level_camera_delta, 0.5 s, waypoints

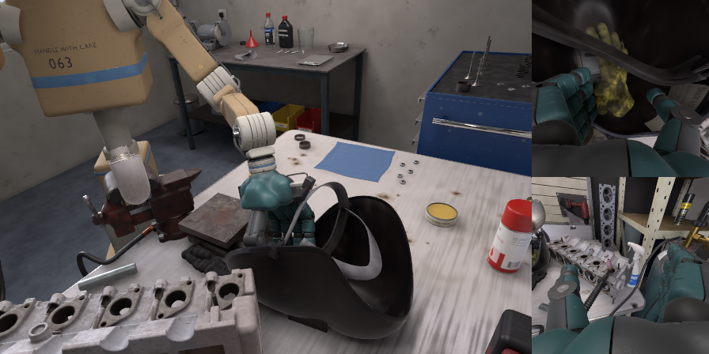R -756 319 508, 62 14 -78, -77 -7 -63, 156, tips 0 -96 181, 43 93 184, 14 93 184, -14 93 184, -43 93 184. L -19 537 550, 11 90 -41, -52 -30 -80, 100, tips 0 64 180, 43 -62 184, 14 -62 184, -14 -62 184, -43 -62 184. Camera 673, -5 53 85, 100 9 0

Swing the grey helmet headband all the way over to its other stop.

R500500501500500500500 L482439528499509495497t500497500i500502500m500502500r500502500l500502500
